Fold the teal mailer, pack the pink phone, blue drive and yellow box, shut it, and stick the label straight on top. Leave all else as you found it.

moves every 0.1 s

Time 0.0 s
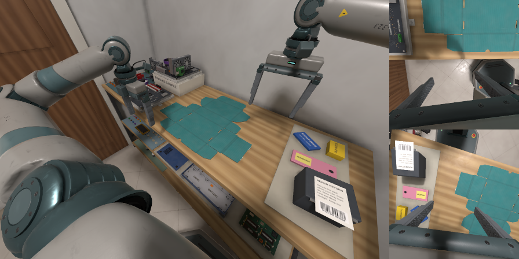C544 R568569348500600500418500558128e612514276 L440594364500600500582500442128e367555331 E535543

R500499498 L500499499
R500497498 L500497499
R500492498e499494502 L500492498e501493501
R500485499e499487502 L500485498e500485501
R501478499e499479502 L500477498e500477500
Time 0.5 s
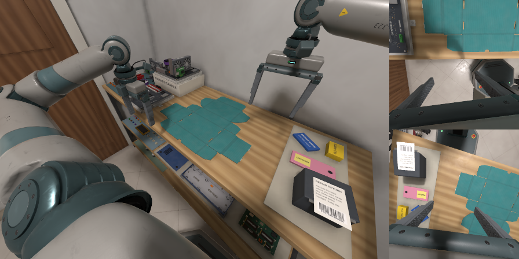C544 R567569348500600500418500558128e612514276 L440594364500600500582500442128e368555331 E535543

R501472498e498475501 L500472498e501473501
R501468498e497473501 L501467499e502472502
R500470498e497475501 L501470499e502474502
R500473499e498477502 L500472499e501476502
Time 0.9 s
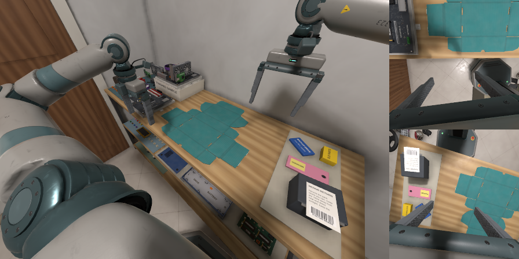C544 R568568348500600500418500558128e612513276 L440592364500600500582500442128e368554331 E535543

R500475499e498477502 L500475499e501476501
R500475499e499477502 L500474499e501475501
R500473498e499476502 L501473499e501474501
R500472498e499475502 L501472498e501473501
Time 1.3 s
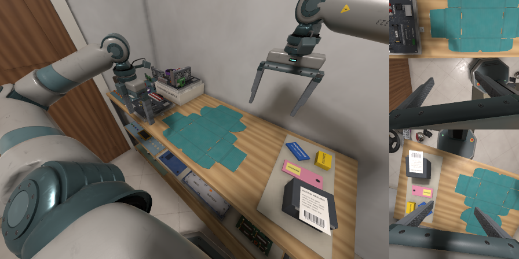C544 R568568348500600500418500558128e612514276 L440592364500600500582500442128e368555331 E535543

R500473498e499474501 L500473498e500472500
R500474498e499475501 L500474498e500473500
R500474498e498476502 L500474499e500474500
R500475499e499477502 L500475499e501475501
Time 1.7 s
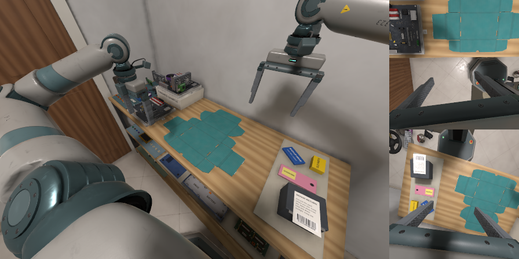C544 R568568348500600500418500558128e612513276 L440592364500600500582500442128e368554331 E535543

R500480499e500479502 L500480499e500476499
R501487499e500486502 L500486499e499483499
R501494498
hold
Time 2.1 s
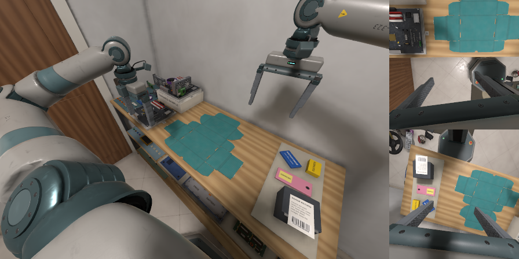C544 R568570348500600500418500558128e612514276 L440594364500600500582500442128e367555331 E535543

hold
L501498498
hold
hold
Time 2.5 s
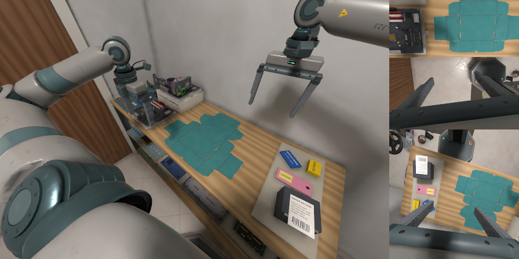C544 R568569348500600500418500558128e612514276 L440594364500600500582500442128e368555331 E535543

R500506490500508500460 L522502491498497500460
R499513482500516500460 L545506483496493501460
R500517476500522501460 L561508478494491501460e535465537
R501518475500523501460 L564508476494490501460e538457536
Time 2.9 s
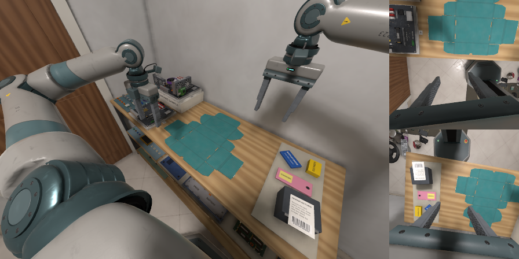C544 R568573343500600500429500570080e616515273 L453596360499600495585498448080e375548339 E535543

R500517475499523501460 L563508476494490500460e542449532
R498517475499522501460 L561508476494490500460
R497517476499522501460 L561508477494490500460
R498517476499523501500 L562509477494490500500
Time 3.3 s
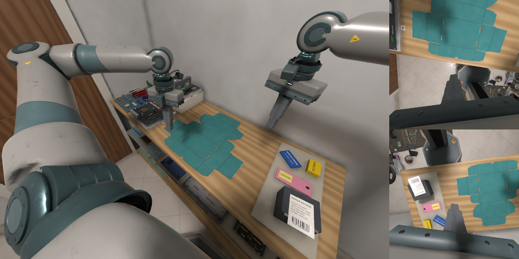C544 R567580335499600499452500588000e621515269 L475599352499599488591496459000e392530351 E535543

R499518475499523501500 L564509476494490500500e564460526
R499518475500523501500 L564509476493490500500e567465523
R499517475500522500500 L564508476493490500500e570465518
R499517475499522500500 L563508477494490499500e570472514
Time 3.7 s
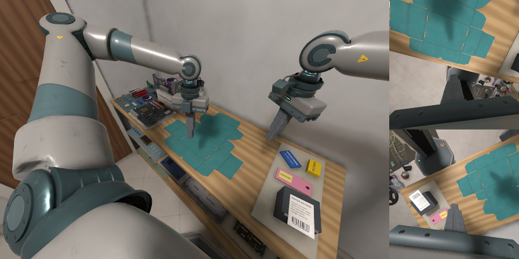C544 R566587326498600499479500598000e625516264 L498603344499598480596495471000e416516360 E535543

R498517476499523501500 L563508477494490499500e569481512
R499517476499523501500e509500489 L563509477494490499500e567492512
R499517476499523501500e509499489 L564509477494490500500e566499511
R499517476499522501500 L563509477494490500500
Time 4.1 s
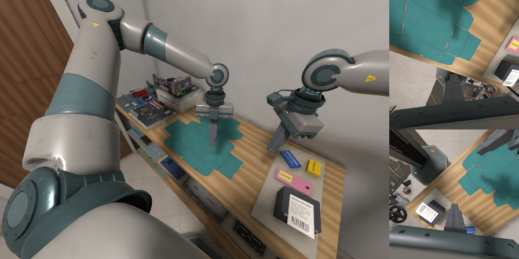C544 R566594318497600499508501600000e628515260 L520607336501596472598494484000e441511364 E535543

R499517477499521501500 L560508478494491499500
R499515478499520500500 L556507479495491499500e548524510
R498515479499519500500 L544505484496493499500e532536513
R498516479499520500500 L525503491497495499500e516532511
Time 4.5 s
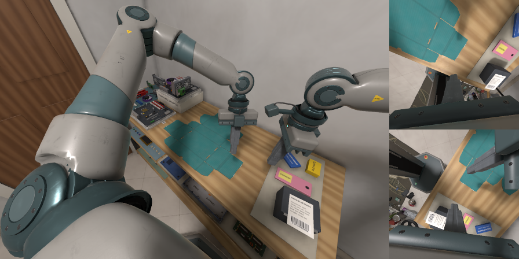C544 R565600311497600499534502594000e630515258 L540610329503594467600494494000e459517367 E535543

R498514482499517500500 Le504517506
R498507488499511500500 L502499498
hold
hold
